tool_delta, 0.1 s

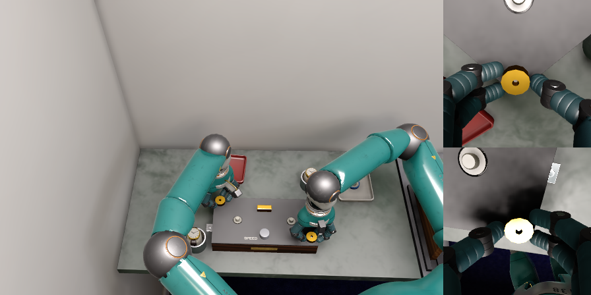R 185 1093 543, 0 100 -1, 98 0 18, 23, tips 0 -20 145, 12 20 147, -12 19 146. L -53 1093 657, 0 100 0, -77 0 -64, 23, tips 0 20 145, 12 -21 146, -12 -19 146. Base. Camera 1963, -3 79 61, 100 4 0

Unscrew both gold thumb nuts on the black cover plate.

R501500500500500560511t500494500i500505500m500505500 L500500501500500559503t500502500i500498500m500497500 B500500500
